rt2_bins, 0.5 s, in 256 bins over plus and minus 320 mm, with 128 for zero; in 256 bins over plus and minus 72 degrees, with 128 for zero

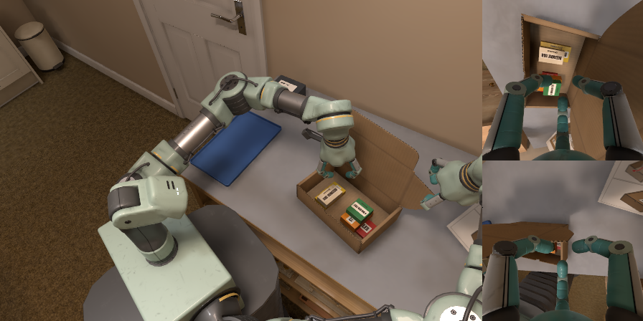R 609 -240 230, 16 33 -93, -48 -80 -37, 33, tips 0 -24 132, 21 12 133, -21 12 132. L 526 -22 173, 17 -3 -99, 72 69 10, 38, tips 0 26 147, 23 -13 147, -24 -14 146. Base. Camera 62 -367 978, 27 55 -79, 79 -59 -14

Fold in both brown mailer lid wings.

0 129 129 128 128 128 129 196 128 128 128 128 128 128 128 128 128 128 149 140 134 118 68 212 128 125 127 125 130 127 131 130 127 128 128 128
